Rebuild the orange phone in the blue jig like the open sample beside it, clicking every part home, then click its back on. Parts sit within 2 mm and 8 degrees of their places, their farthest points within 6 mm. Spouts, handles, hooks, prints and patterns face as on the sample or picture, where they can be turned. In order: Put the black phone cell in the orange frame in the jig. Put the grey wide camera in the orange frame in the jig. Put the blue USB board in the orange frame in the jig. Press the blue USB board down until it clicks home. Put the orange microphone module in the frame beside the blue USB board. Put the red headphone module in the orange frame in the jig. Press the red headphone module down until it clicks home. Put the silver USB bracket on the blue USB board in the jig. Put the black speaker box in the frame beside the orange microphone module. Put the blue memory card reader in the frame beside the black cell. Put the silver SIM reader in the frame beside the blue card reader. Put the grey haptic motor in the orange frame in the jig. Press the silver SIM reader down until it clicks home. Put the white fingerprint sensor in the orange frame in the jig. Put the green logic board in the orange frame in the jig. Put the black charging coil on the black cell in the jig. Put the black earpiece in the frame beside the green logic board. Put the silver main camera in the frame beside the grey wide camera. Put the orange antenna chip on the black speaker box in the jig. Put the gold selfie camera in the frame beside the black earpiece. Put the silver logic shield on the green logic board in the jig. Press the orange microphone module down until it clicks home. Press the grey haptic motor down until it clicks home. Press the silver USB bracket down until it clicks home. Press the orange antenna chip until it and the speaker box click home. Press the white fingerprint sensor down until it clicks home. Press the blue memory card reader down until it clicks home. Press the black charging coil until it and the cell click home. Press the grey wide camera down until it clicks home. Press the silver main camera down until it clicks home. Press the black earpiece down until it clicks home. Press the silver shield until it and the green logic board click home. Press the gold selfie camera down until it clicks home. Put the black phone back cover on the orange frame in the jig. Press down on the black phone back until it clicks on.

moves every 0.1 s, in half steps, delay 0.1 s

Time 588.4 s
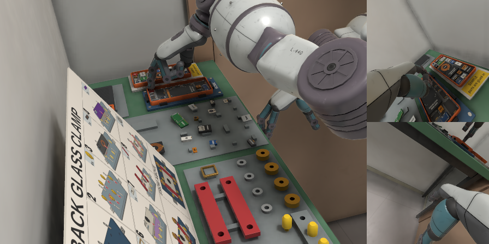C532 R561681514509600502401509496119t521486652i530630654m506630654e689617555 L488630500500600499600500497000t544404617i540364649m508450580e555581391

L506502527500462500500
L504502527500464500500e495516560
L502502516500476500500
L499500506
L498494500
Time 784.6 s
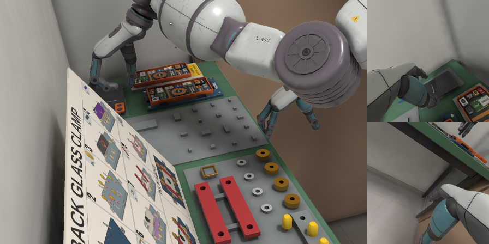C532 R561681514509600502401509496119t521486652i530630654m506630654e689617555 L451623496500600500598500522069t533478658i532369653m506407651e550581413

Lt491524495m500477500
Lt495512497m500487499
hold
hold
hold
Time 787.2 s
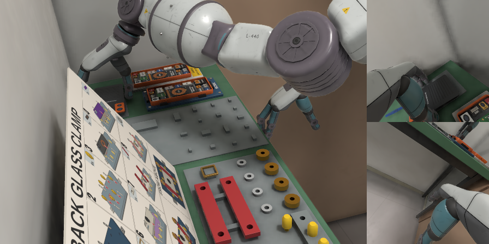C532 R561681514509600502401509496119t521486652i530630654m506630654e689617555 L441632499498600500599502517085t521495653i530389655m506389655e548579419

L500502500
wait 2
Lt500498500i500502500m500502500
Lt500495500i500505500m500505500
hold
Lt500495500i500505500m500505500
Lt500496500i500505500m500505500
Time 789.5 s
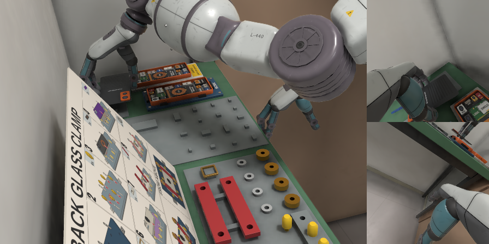C532 R561681514509600502401510496119t521486652i530630654m506630654e689617555 L448625500497600500599503513073t521489653i530396655m506396655e549580414

L561498499500570498500e517498413
L563500499500576498500e515492411
L565498499500580498500e510484417
L567496500503580496500e507476424
L567498500503580496500e504472434
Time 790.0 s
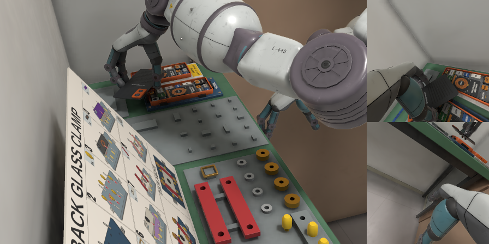C532 R561681513509600502401509496119t521486652i530630654m506630654e689617555 L464623501497600500591503458073t521489653i530396655m506396655e553580394

L565498499503580496500
L565502499502580498500
L561502501502578498500
L552508504502566498500
L538512505503550496500
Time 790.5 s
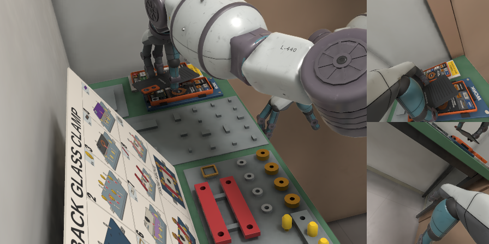C532 R561681514509600502401509496119t521486652i530630654m506630654e689617555 L482623501498600502538502407073t521489653i530396655m506396655e553572381

L524510503503528496500
L512506502
hold
L502500500
hold
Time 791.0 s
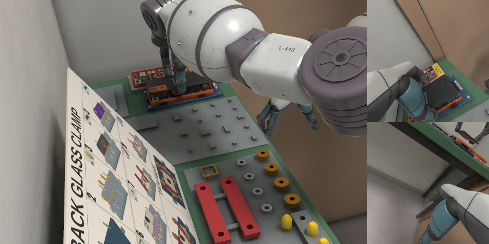C532 R561681514509600502401509496119t521486652i530630654m506630654e689617555 L486625502499600503521503402073t521489653i530396655m506396655e553573381

hold
hold
L498512500
L498522500498498500500
L500524500
L500514500
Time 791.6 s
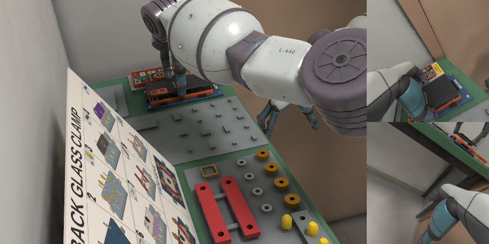C532 R561681514509600502401509496119t521486652i530630654m506630654e689617555 L486628502500600502522502403073t521489653i530396655m506396655e553573382

L500506500500500502500
hold
Lt502493500i499504500
hold
hold
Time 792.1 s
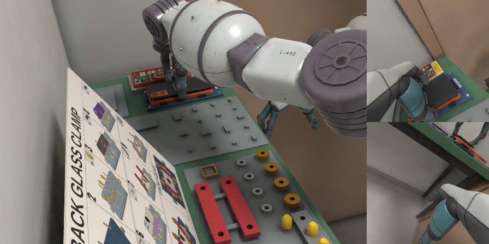C532 R561681514509600502401509496119t521486652i530630654m506630654e689617555 L486629502499600502522502403073t522489653i530396655m506396655e554574382

L500504500
L500508500
Lt499494500
hold
hold
Lt500495500i500503500
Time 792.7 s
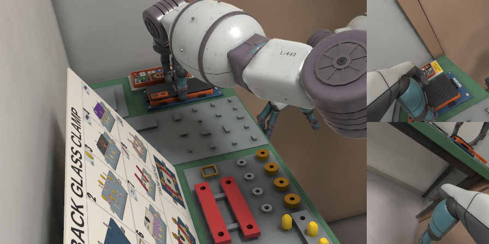C532 R561681514509600502401509496119t521486652i530630654m506630654e689617555 L486629502499600502522502403073t522489653i529396655m506396655e554574382

Lt500498500i500501500m500501500
Lt500501500i500499500m500499500
hold
Lt500501500i500499500m500498500
Lt500501500i500499500
Lt500503500i500497500m500497500
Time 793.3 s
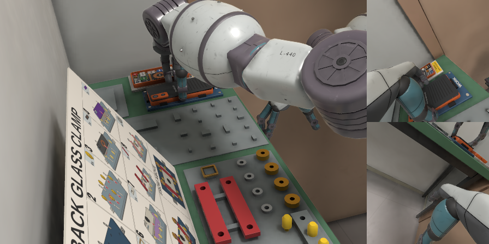C532 R561681514509600502401509496119t521486652i530630654m506630654e689617555 L486630502499600502522502403076t522491653i529395655m506394655e554574382

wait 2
Lm500499500
L500496500t500499500
L500480500
L500460500
L500458500t499500500i501499500
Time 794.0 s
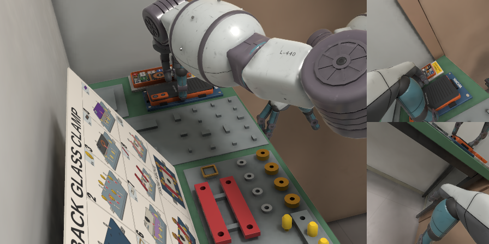C532 R561681514509600502401509496119t521486652i530630654m506630654e689617555 L486626502499600502522502403080t522493653i529392655m506392655e553573382

L500472500
hold
L500496500
hold
hold
hold
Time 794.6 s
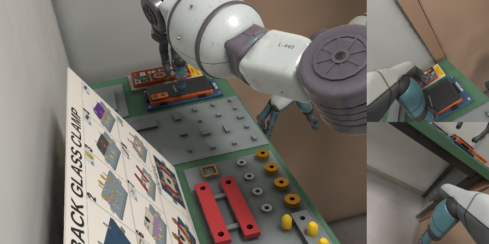C532 R561681514509600502401509496119t521486652i530630654m506630654e689617555 L486622502499600502522502403081t521493653i530391655m506392655e552572381

Lt506497501i500496500m500499500
Lt537478500i501481497m500486501
Lt564448485i504453483m500466500
Lt564420462i506444473m500440487
Lt528408445i506458475m501441477
Lt490424450i504479484m501455473
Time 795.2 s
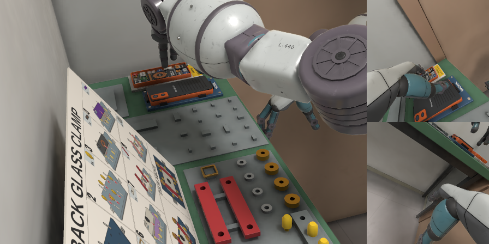C532 R561681514509600502401509496119t521486652i530630654m506630654e689617555 L486622502499600502522502403070t593433632i535340636m506345651e552572381

Lt479456470i502491491
Lt486485491i501497497m500493494
Lt493503507i501508507m500530520
Lt491514517i502523519m500599521
Lt481522521i503529521m501631474
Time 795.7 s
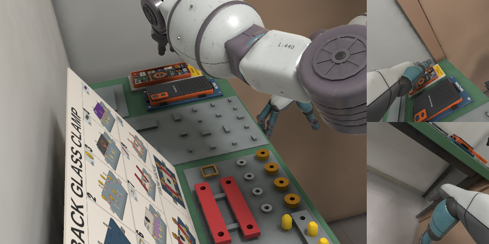C532 R561681514509600502401509496119t521486652i530630654m506630654e689617555 L486622502499600502522502403026t576377597i538331628m506330642e552572381

Lt471521517m501601430
Lt477515508i501513507
Lt487508502i500510505
Lt495503499m500499491
Lt499504502m500500497
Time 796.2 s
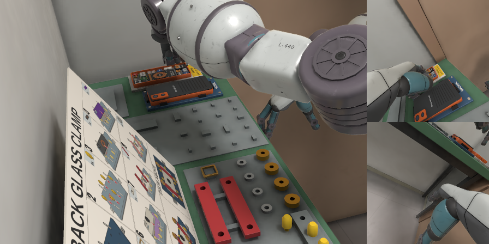C532 R561681514509600502401509496119t521486652i530630654m506630654e689617555 L486622502499600502522502403000t545401616i540361649m507450582e552572381

L500500486t500503502
L500500462t501503501e509490469
L501500437t500501500
L500500427498500498500
L502508430
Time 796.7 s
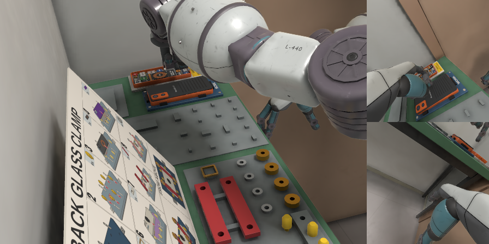C532 R561681514509600502401509496119t521486652i530630654m506630654e689617555 L486622493499600502522502403000t545404617i540364650m507450580e554570376

L500514441
L502522460
L500524474498500500500
L500524486
L499518494
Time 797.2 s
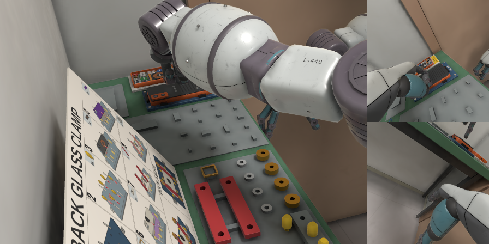C532 R561681514509600502401509496119t521486652i530630654m506630654e689617555 L487627482500600501522501403000t545404617i540364650m507450580e559571368

L499526494
L498540486
L501556476
L502574470i499502500
L502578474i498506502
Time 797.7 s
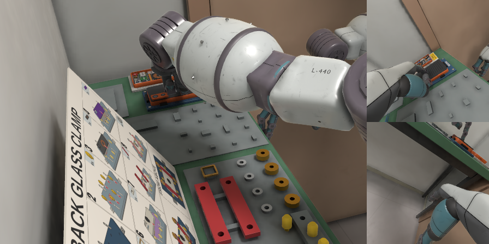C532 R562681513509600502401509496119t521486652i530630654m506630654e689617555 L486632479499600505522505403000t545404617i543354645m507450580e562573366

Li497509505e497508506
L501554496i495517509
Li494522512
L503524510i493524513
L502490525i493528514
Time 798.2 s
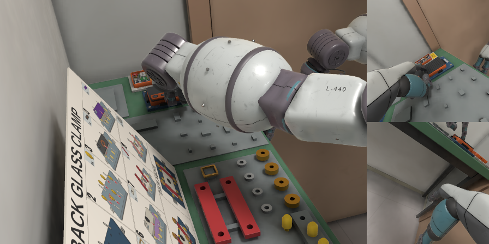C532 R562681513509600502401509496119t521486652i530630654m506630654e689617555 L486636476498599513522513403000t545404617i545343638m507450580e567576363

L501466533i493529514
L500458530i495526511
L498456516i497524507
L499454506i498517504
L502462500i501499500
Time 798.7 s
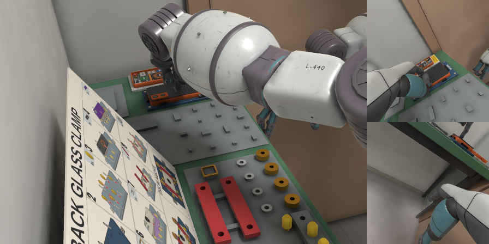C532 R561681514509600502401509496119t521486652i530630654m506630654e689617555 L486627482500600503522503403000t545404617i537378654m507450580e560572367

Li503488497
Li503487497
Li502489496
hold
hold
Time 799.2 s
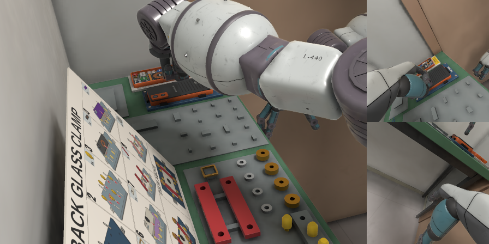C532 R561681514509600502401509496119t521486652i530630654m506630654e689617555 L486623482500600501522501403000t545404617i540365650m507450580e559570367

hold
hold
L500504500
hold
hold
hold
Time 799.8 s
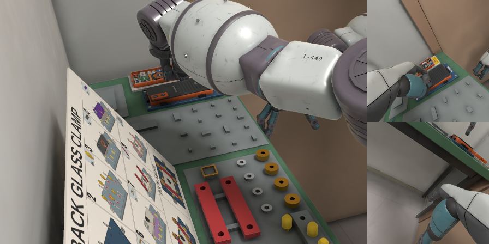C532 R561681514509600502401509496119t521486652i530630654m506630654e689617555 L487623481500600501522501403000t545404617i540364649m507450580e559570367

L481502477
L460504454e498486488
L445506435
L447508436
L455516445
L465520461
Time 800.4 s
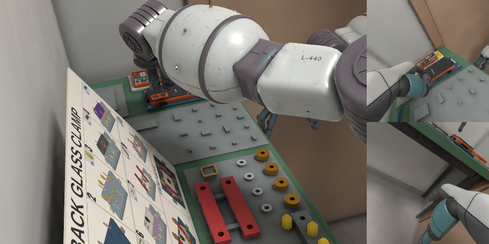C532 R561681514509600502401509496119t521486652i530630654m506630654e689617555 L478624471500600501522501402000t545404617i540364649m507450580e559567365

L481526479
L491524493
L500516502
L499506504
L499500506
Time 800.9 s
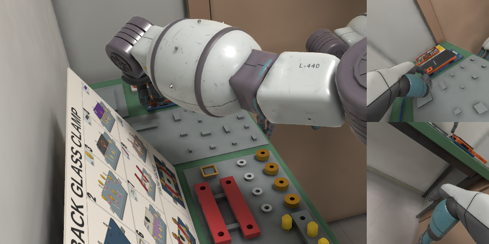C532 R561681514509600502401509496119t521486652i530630654m506630654e689617555 L473629466500600501522501403000t545404617i540364649m507450580e559568365

L499500506
hold
hold
L500498498
L501492496
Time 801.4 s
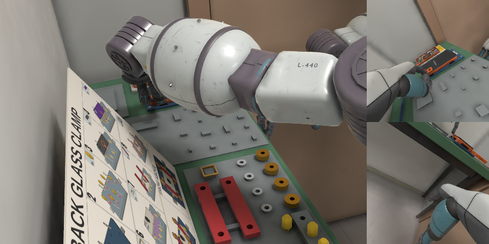C532 R561681514509600502401509496119t521486652i530630654m506630654e689617555 L473629467500600501522501403000t545404617i540364649m507450580e559568366

L500478498
L505468507
L528470532
L552482558e498498502
L570496575
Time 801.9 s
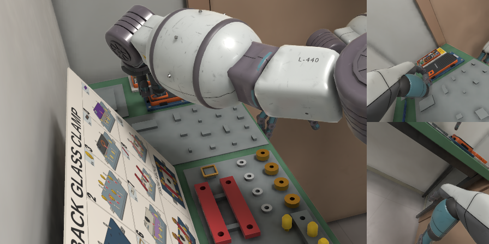C532 R561681514509600502401509496119t521486652i530630654m506630654e689617555 L474624468500600501522501403000t545404617i540364649m507450580e558567365

L567500570
L546504547
hold
hold
L498500498
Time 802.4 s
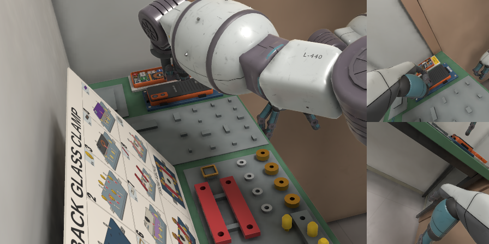C532 R561681514509600502401509496119t521486652i530630654m506630654e689617555 L487623482500600500522500403000t545404617i540364649m507450580e559569367

hold
hold
hold
L500498500
hold
hold
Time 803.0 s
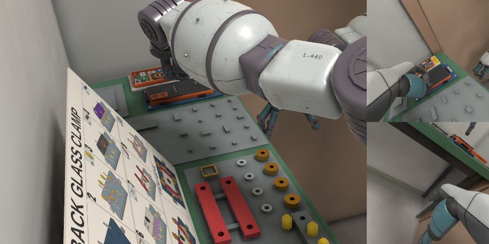C532 R561681514509600502401509496119t521486652i530630654m506630654e689617555 L487623482500600501522501403000t545404617i540364649m507450580e559569366

hold
L498506502
L498512502498502500500
L498522500
L500524500
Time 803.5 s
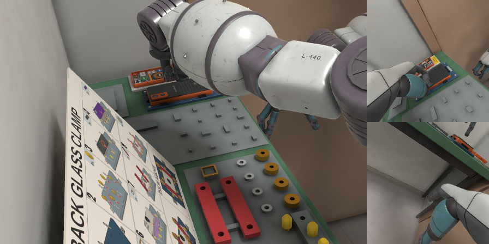C532 R561681514509600502401509496119t521486652i530630654m506630654e689617555 L487624482500600500521500402000t545404617i540364649m507450580e558569367

L500524498
L500522498
L500536488
L499556478
L501574468
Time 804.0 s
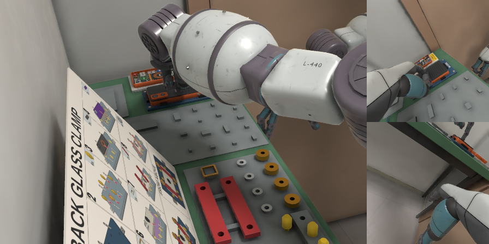C532 R561681514509600502401509496119t521486652i530630654m506630654e689617555 L486630481500600501521501402000t545404617i541361648m507450580e560571368

L501590466i499504502
L501582478i497509505
Li496516509
Li494522513
L501542504i493527515
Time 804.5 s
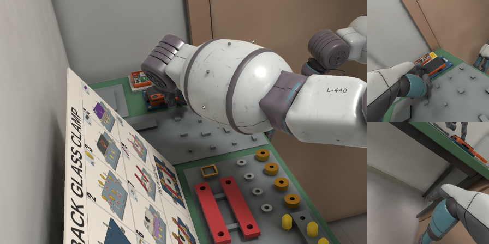C532 R562681513509600502401510496119t521486652i530630654m506630654e689617555 L486637476499599513521513403000t545404617i546340636m507450580e567577364

L503508519i492530516e460472525
L503474535i492532516e447460529
L500456538i493532514
L498454526i496526509
L499452510i497524507
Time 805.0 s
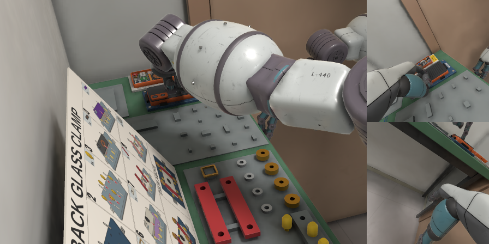C532 R561681514510600502401510496119t521486652i530630654m506630654e689617555 L487630482500600506521506402000t545404617i538366650m507450580e562574366

L500454502i499512503
L502472500i502491498
Li503487497
L500502502i503487497
Li502491497
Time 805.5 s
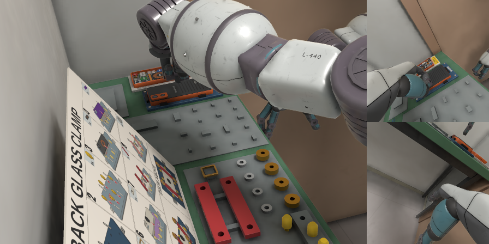C532 R561681514509600502401509496119t521486652i530630654m506630654e689617555 L487623482500600500521500402000t545404617i539371652m507450580e558569367

hold
hold
hold
L502504498
hold
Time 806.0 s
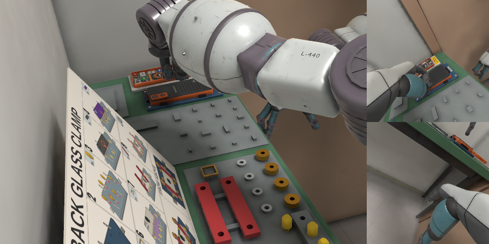C532 R561681514509600502401509496119t521486652i530630654m506630654e689617555 L486623482500600500521500402000t545404617i540364650m507450580e558569367

hold
L500502500
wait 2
L516476490
L536450475
L563436453
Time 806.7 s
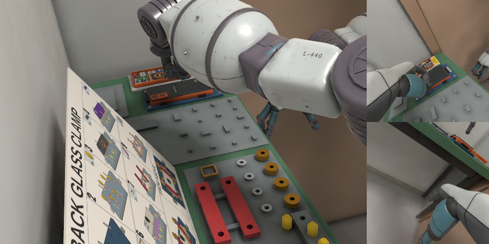C532 R561681514509600502401509496119t521486652i530630654m506630654e689617555 L488620480500600500522500402000t545404617i540364650m507450580e559568366

L586446438
L595460431e560474410
L590470434e561472416
L579482443
L567486453501500496500
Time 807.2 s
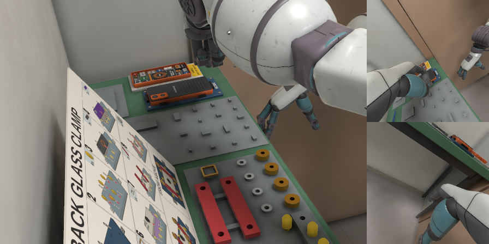C532 R561681513509600502401509496119t521486652i530630654m506630654e689617555 L508609465499600500522500402000t545404617i540364650m507450580e570562347

L552488463
L541492472
L525496481
L512498490
L504500499
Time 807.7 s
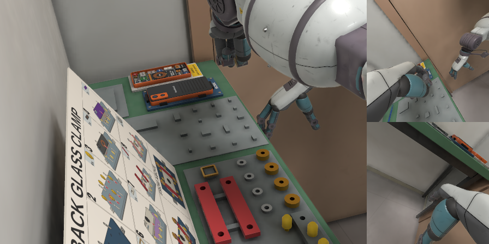C532 R561681514509600502401509496119t521486652i530630654m506630654e689617555 L519606458500600500522500402000t545404617i540364650m507450580e580558336

hold
hold
hold
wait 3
L498498500
hold
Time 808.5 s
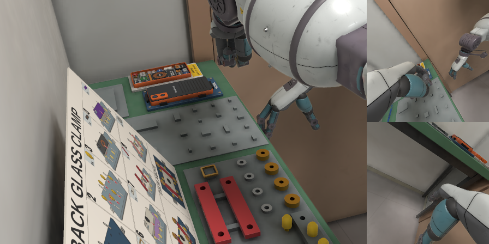C532 R561681514509600502401509496119t521486652i530630654m506630654e689617555 L519606458500600500522500402000t545404617i540364650m507450580e580558336

hold
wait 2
Lt499508509i498501500m500501505
Lt496534529i495503502m500498531
Lt489568538i492506504m499468564
Lt482587528i492509504m499428566
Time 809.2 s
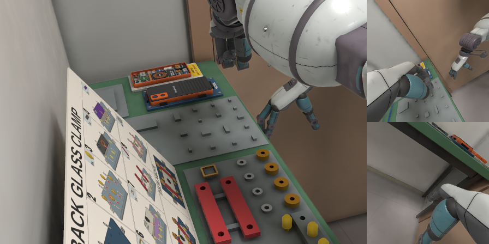C532 R561681514509600502401509496119t521486652i530630654m506630654e689617555 L519606458500600500522500402005t541433644i535366652m507449612e580558336

Lt483578509i495504502m499431543
Lt486549497m499455512
Lt493524495m500478500
Lm500487499
hold
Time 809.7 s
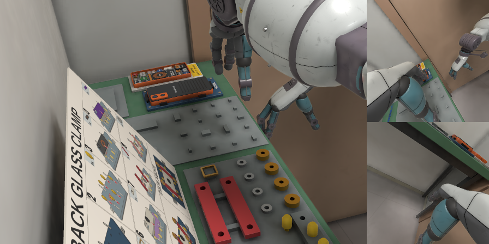C532 R561681514509600502401509496119t521486652i530630654m506630654e689617555 L519606458500600500522500402118t522511653i530370653m506376654e580558336

Lm500496500
hold
hold
hold
hold
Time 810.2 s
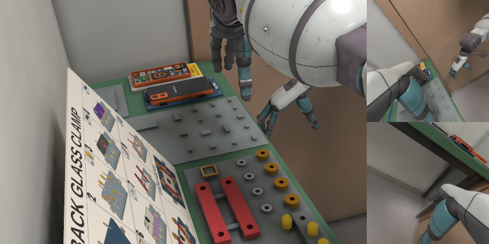C532 R561681514509600502401509496119t521486652i530630654m506630654e689617555 L519606458500600500522500402119t522513652i530370654m506369654e580558336

hold
hold
hold
hold
hold
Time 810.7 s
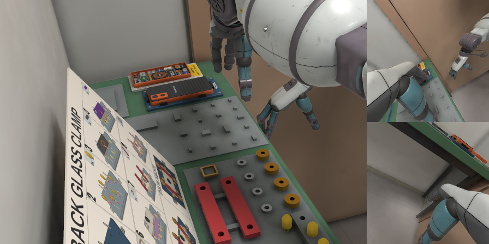C532 R561681514509600502401509496119t521486652i530630654m506630654e689617555 L519606458500600500522500402119t522513652i530370654m506369654e580558336

done
